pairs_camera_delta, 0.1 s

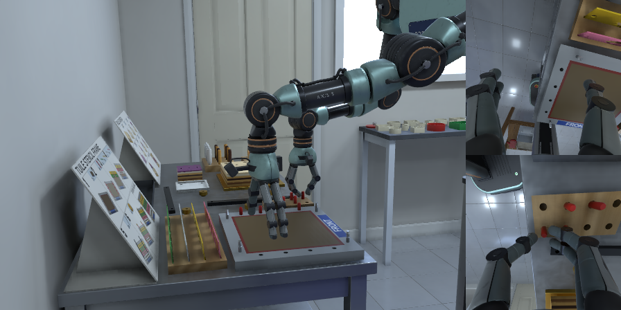R 226 117 1449, 3 98 20, -98 7 -18, 17, tips 0 -18 145, 12 16 146, -12 17 147. L 66 136 947, 4 98 20, -32 -17 93, 126, tips 0 75 145, 12 -74 147, -12 -74 147. Base. Camera 450, -3 -98 -20

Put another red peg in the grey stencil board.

R: position x=+0 y=+0 z=+0 rotation rx=+0.0 ry=+0.0 rz=+0.1 grip=-1 thumb thumb_x=+0 thumb_y=+1 thumb_z=+0 index index_x=+0 index_y=-2 index_z=+0 middle middle_x=+0 middle_y=-2 middle_z=+0 | L: position x=+0 y=+0 z=+0 | base forward=+0 left=+0 turn_left=+0.0
